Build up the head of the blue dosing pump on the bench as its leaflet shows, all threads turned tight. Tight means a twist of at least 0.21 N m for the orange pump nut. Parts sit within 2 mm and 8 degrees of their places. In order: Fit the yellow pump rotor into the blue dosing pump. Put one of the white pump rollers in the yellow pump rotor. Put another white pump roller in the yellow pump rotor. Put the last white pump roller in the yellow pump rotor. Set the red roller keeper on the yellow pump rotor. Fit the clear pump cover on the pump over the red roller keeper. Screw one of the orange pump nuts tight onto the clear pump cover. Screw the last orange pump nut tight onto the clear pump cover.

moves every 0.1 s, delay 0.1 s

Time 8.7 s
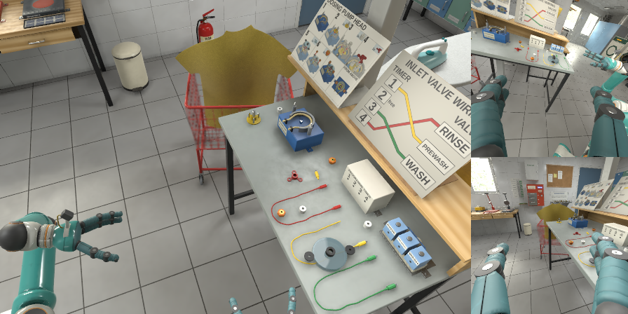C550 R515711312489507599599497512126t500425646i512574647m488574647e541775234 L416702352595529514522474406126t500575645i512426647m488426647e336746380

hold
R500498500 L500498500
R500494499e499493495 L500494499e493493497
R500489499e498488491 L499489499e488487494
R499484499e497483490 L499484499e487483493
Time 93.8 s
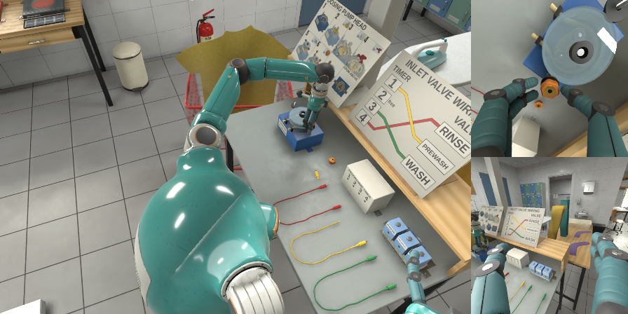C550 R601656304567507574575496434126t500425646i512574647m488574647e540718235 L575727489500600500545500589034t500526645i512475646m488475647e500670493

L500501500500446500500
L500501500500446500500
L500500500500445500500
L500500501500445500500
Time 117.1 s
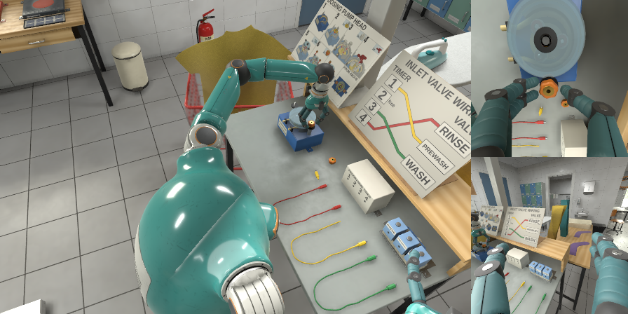C550 R601656304567507574575496434126t500425646i512574647m488574647e539718235 L575728489500600500594500535033t500526645i512476646m488475646e500672493

L500500501500449500500e500494499
L500500500500449500500
L499499500500449500500
L499500500500449500500
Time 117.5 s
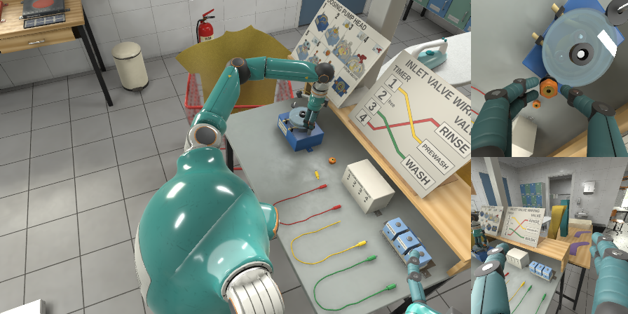C550 R601656304567507574575496434126t500425646i512574647m488574647e540718235 L575728489500600500542500591033t500526645i512476646m488475646e500670493

L499500500500449500500
L499500500500451500500
L500500500501460500500
L500500500501472500500
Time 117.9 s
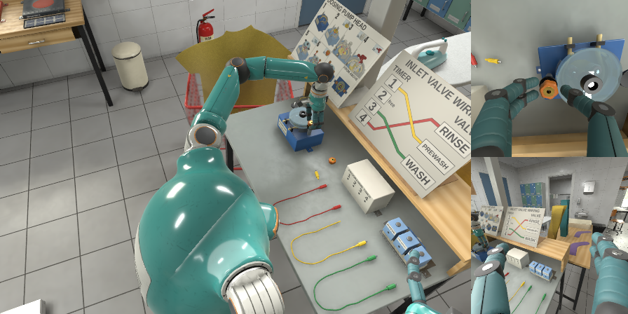C550 R601656304567507574575496434126t500425646i512574647m488574647e540718235 L575728489500600500470500595033t500526645i512476646m488475646e500670493

L500500500500486500500
hold
hold
L499500500t500496500i500504500m500504500
L499500500499502500500
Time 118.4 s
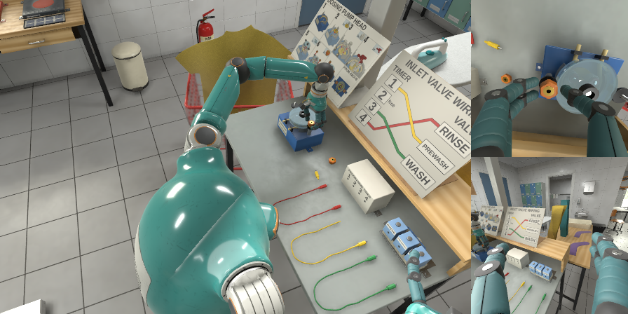C550 R601656304567507574575496434126t500425646i512574647m488574647e540718235 L575728489500600500453500588033t500526645i512476646m488475646e500670493

Lt500496500i500504500m500504500
L500500500500502500500t500496500i500504500m500504500
Lt500496500i500504500m500504500
L500500500500502500500t500496500i500504500m500504500
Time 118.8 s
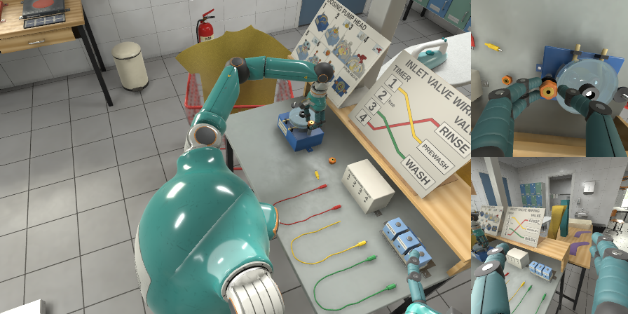C550 R601656304567507574575496434126t500425646i512574647m488574647e539718235 L574728489500600500456500590023t500521645i512480646m488480646e500670493

L500500500500503500500t500496500i500504500m500499500
L500500500500504500500t500501500i500505500m500499500
L500500500500508500500t500494498i500504499m500505499
L500500500500515500500t500484493i500511495m500514495
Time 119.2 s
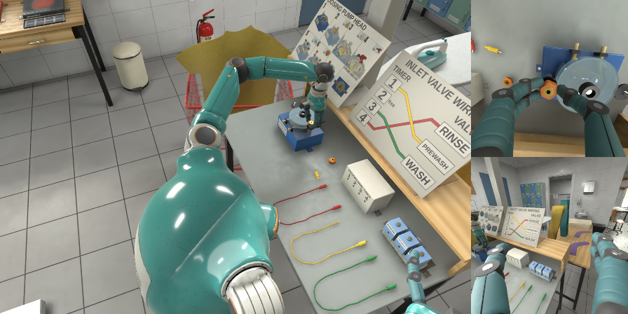C550 R601656304567507574575496434126t500425646i512574647m488574647e540718235 L574728489500600500461500592021t500519646i512483647m488480647e500670493

L501500500500525500500t500482492i500512495m500515495
L501500500500534500500t500482492i500512495m500514495
L501499500500543500500t500480491i500513495m500516494
L502499499500550500500t500477489i500515494m500519493
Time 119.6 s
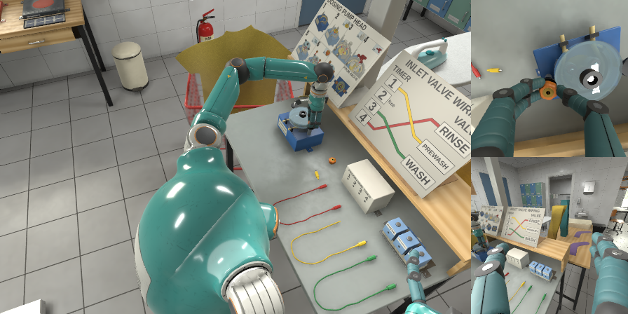C550 R601656304567507574575496434126t500425646i512574647m488574647e540718235 L574728489500600500502500600016t500517645i512486646m488482646e500671493

L502499499499553500500e500500500
L501499498499554499500t500475487i500517493m500521492
L501499498500554499500t500474486i500518492m500522491
L501499498500554500500i500517492
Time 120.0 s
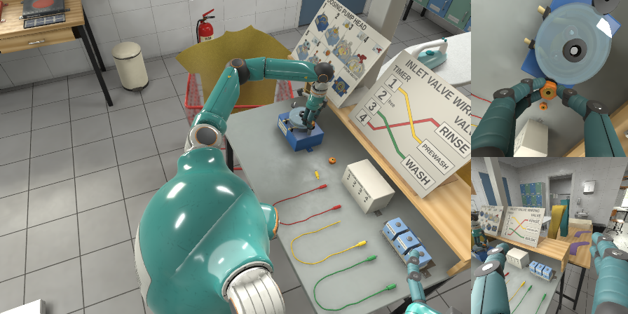C550 R601656304567507574575496434126t500425646i512574647m488574647e540718235 L575728490500600500573500568015t500517645i512486645m488482646e500671493

L501499497500554500500
L500499497500554500500
L500499497500554500500e501497499
L499499497500554500500
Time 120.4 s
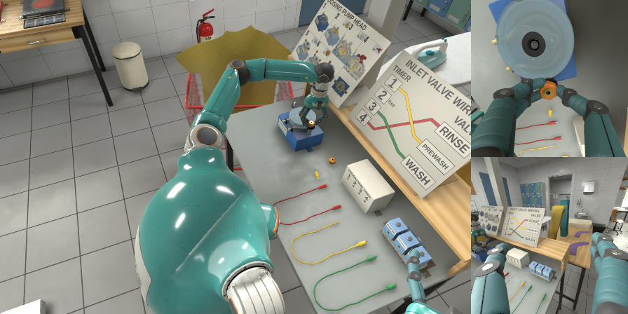C550 R601656304567507574575496434126t500425646i512574647m488574647e540718235 L575728489500600500600500494015t500517644i512486645m488482646e500672493

L499499497499554500500
L498499497499554500500
L498499497500554500500
L497499498500554500500
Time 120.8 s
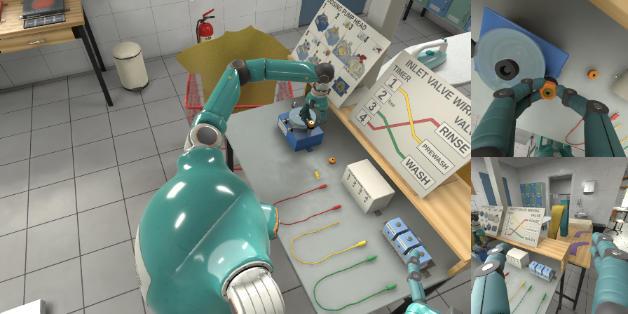C550 R601656304567507574575496434126t500425646i512574647m488574647e540718235 L575728489501600500564499423015t500517644i512486645m488482646e500672493

L497499498500554500500
L497499499500554500500
L497499500500554501500
L497499500500552501500
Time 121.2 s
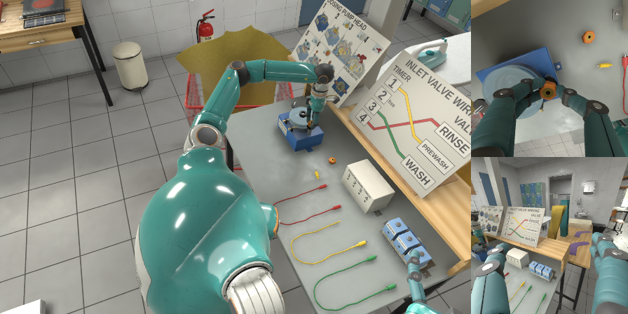C550 R601656304567507574575496434126t500425646i512574647m488574647e540718235 L575728488501600500488500401015t500516644i512486645m488482646e500674494

L497499501499545500500
L497499501499536500500e499496500
L498499501500525500500
L498499501500515500500
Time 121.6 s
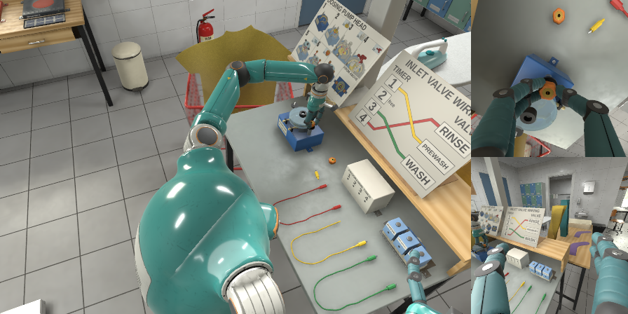C550 R601656304567507574575496434126t500425646i512574647m488574647e540718235 L575728488501600500433500426015t500516644i512486645m488482646e500674494

L498499502500508500500
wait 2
L498498502t500480491i500513495m500517494
Lt500493497i500505498m500506498
L498497502t500501500i500499500m500499500
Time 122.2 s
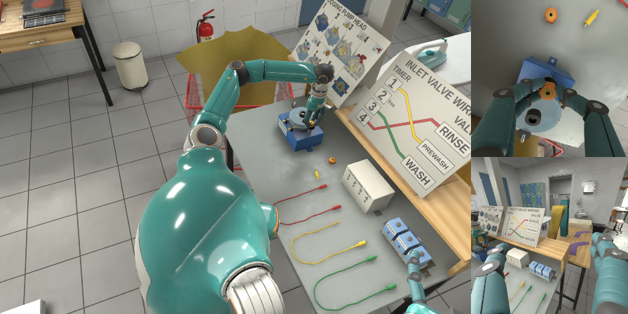C550 R601656304567507574575496434126t500425646i512574647m488574647e539718235 L575728488501600500426500432015t500516644i512486646m488482646e500673494

L498496502t500502500i500498500m500498500
L498494502t500503500i500497500m500497500
L499491501500499501500t500503500i500497500m500497500
L501483499500494501500
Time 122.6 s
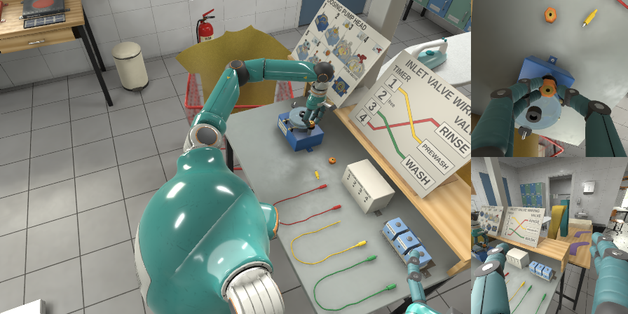C550 R601656304567507574575496434126t500425646i512574647m488574647e539718235 L574726489501600500426500433023t500520645i512482646m488479647e500673494

L504476496500487500500
L508477492500474500500t500502500i500497500
L512484488500462500500i500496500m500499500
L514495486501456500500t500502501
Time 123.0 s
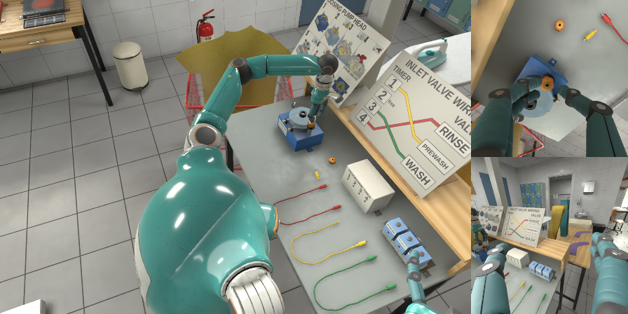C550 R601656304567507574575496434126t500425646i512574647m488574647e539718235 L577717486500600499449499414027t500522645i512480646m488477647e502670492

L514504487501454500500
L513510487500453500500
L512512488500453500500t500501500
L510514489500453500500
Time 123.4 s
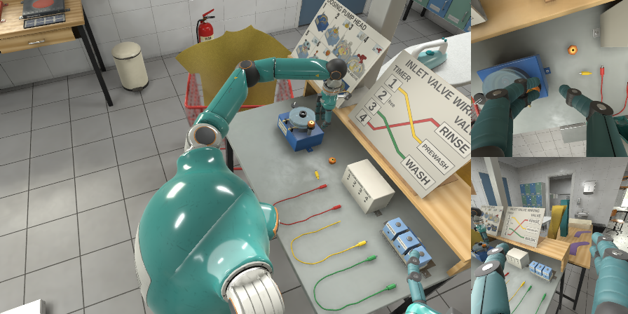C550 R601656304567507574575496434126t500425646i512574647m488574647e539718235 L583719480500600500516500401030t500524646i512477646m488477647e509670490

L510515489500453500500
L510515490500453500500e509502496
L510516490500453500500
L509515490501453499500
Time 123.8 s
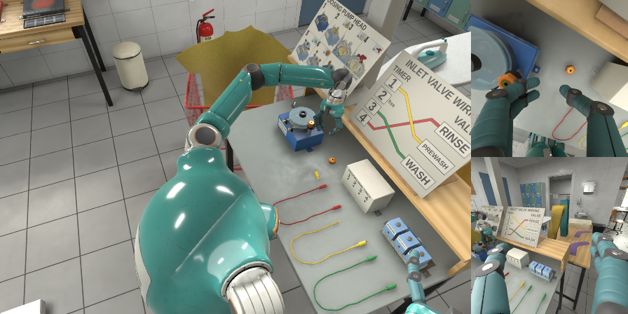C550 R601656304567507574575496434126t500425646i512574647m488574647e540718235 L587726475500600499577500436031t500525646i512477646m488477647e513672488

L509515491501453499500
L509517491500453500500
L509517491500454500500
L508517491500454500500
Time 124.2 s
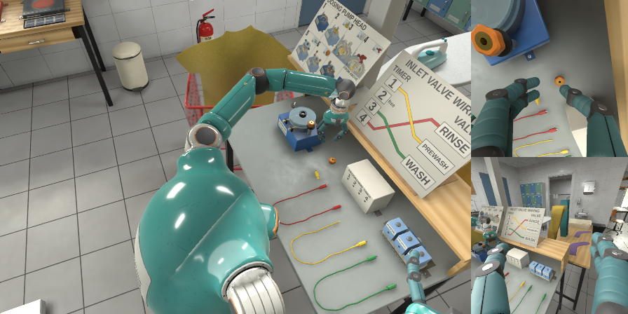C550 R601656304567507574575496434126t500425646i512574647m488574647e540718235 L591733471500600500600500501031t500525646i512477646m488477647e517675486

L508517491500453500500
L509519492500453500500
L509521491500456500500
L509522491500466500500
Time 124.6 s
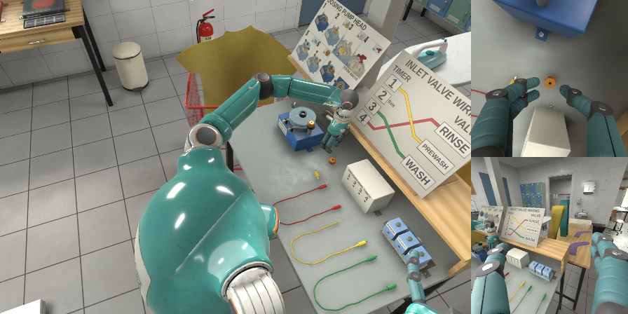C550 R601656304567507574575496434126t500425646i512574647m488574647e540718235 L595741467500600500576500565031t500525646i512477646m488477647e521679483

L508520492500478500500
L505514494500489500500
L503508497
L501504499
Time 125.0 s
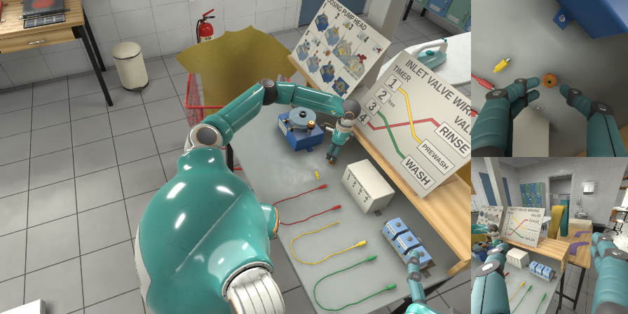C550 R601656304567507574575496434126t500425646i512574647m488574647e540718235 L598748464500600500554501584031t500525646i512477646m488477647e525683480

L500503500
hold
hold
hold
L499503501500499500500
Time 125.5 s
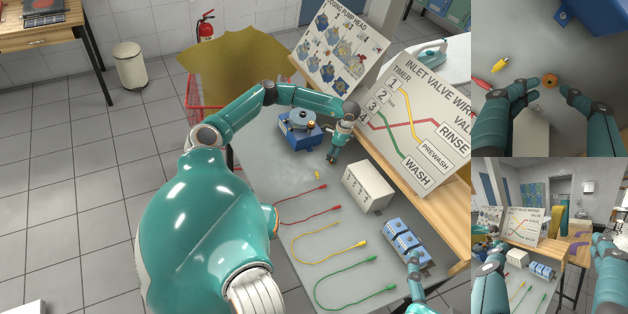C550 R601656304567507574575496434126t500425646i512574647m488574647e540718235 L598750464500600500554500584031t500525646i512477646m488477647e525684480

L499506502500498500500e499499500
L499511502500498500500
L500513501500498499500
L499513500
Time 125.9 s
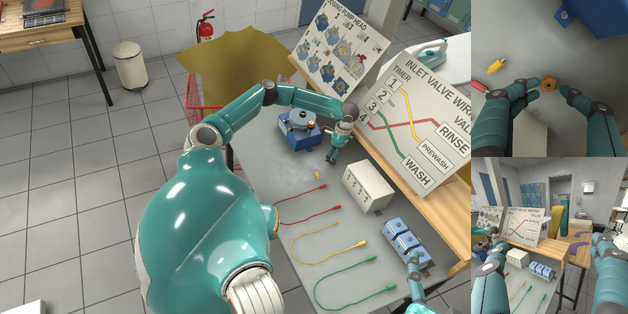C550 R601656304567507574575496434126t500425646i512574647m488574647e540718235 L598753465500600500552500585031t500525646i512477646m488477647e525684480

L500507500
L500504500
L500503500
hold
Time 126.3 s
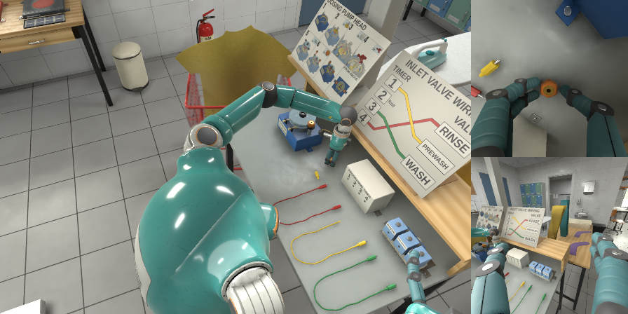C550 R601656304567507574575496434126t500425646i512574647m488574647e540718235 L598756465501600500551500586031t500525646i512477646m488477647e525686480

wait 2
L500501500t500495500i500507501m500505500
L501501500i500509501
L501501500t500495500i500504500m500505500
L500501500t500495500i500505500m500505500
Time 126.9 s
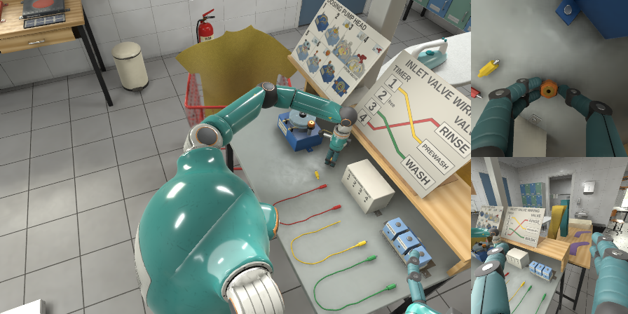C550 R601656304567507574575496434126t500425646i512574647m488574647e540718235 L598757465501600500551500586024t500521646i512481647m488480647e525686480

Lt500499499i500502499m500501499
L500499500t500494498i500507498m500504498
L500496500t500490496i500509497m500508497
L500491500t500486495i500511496m500510497
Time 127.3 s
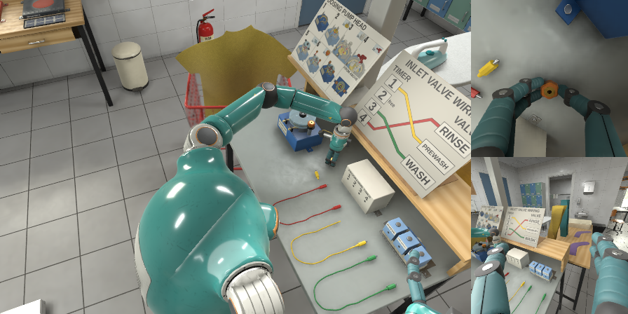C550 R601656304567507574575496434126t500425646i512574647m488574647e540718235 L598757465501600500551500586021t500520646i512484647m488481646e525686480

L500481501i500509497
L499471502500499500500i500509497m500510497
L497461505500495500500
L494455509500488501500
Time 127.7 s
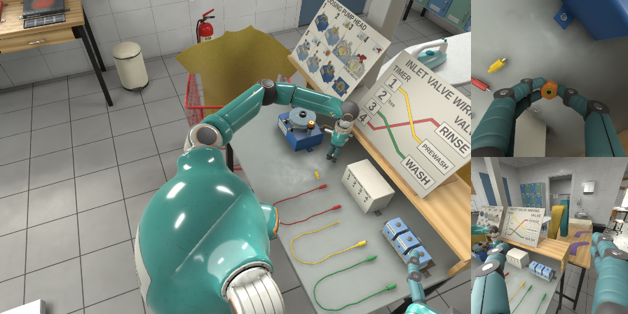C550 R601656304567507574575496434126t500425646i512574647m488574647e540718235 L598749465501600500551500586018t500518645i512485646m488482646e524683481

L490454517500476501500
L485458523500464500500
L481464529500457500500
L478470534500455501500
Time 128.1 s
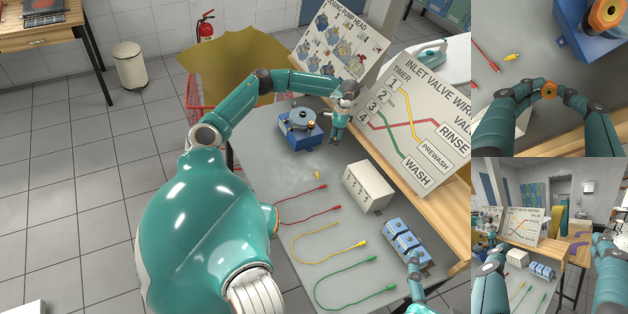C550 R601656304567507574575496434126t500425646i512574647m488574647e540718235 L593729472501600500518500598018t500518645i512486646m488482646e519673484

L476477537500454501500
L475482539501454500500
L474487540501454500500
L472491541500454500500
